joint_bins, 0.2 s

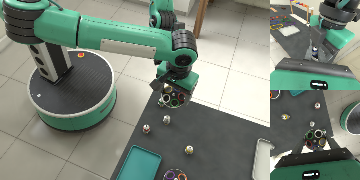R joints 98 23 -112 56 -72 77 123, 775 -217 909, 1 4 -100, -100 6 0, 80. L joints 109 -8 -142 71 -18 -17 -23, 773 -189 944, 64 -65 -40, -71 -70 0, 20. Torso joints 584. Camera 912 -669 1548, -32 51 -80, 85 52 0

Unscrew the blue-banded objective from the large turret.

127 127 130 126 128 129 111 161 124 134 136 127 130 133 114 75 128
